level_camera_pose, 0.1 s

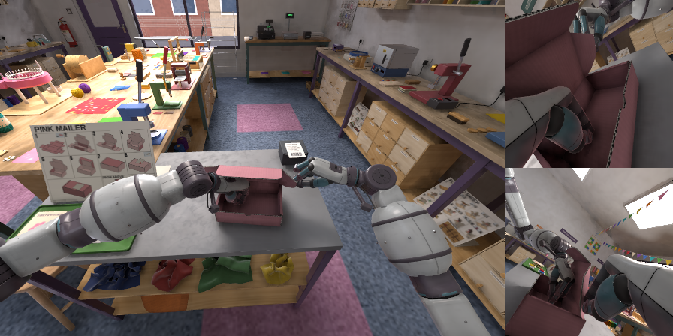R 146 478 465, -70 67 24, -63 -74 22, 0, tips 21 48 153, 25 63 155, 9 54 85. L -50 583 459, 6 99 13, -78 13 -61, 0, tips 18 -54 151, 25 -65 155, 9 -56 79. Base. Head 0 42. Camera 605, 0 67 75, 100 0 0
R537619366430567524437426522000t500500500i500500500m500500500 L488646365506599513422513439000t500500500i500500500m500500500 B500500500 E500500

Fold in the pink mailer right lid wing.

R531620366432567530439426529001t501505499i500498499m500500504 L487652366506599512422513439000t508472487i506532484
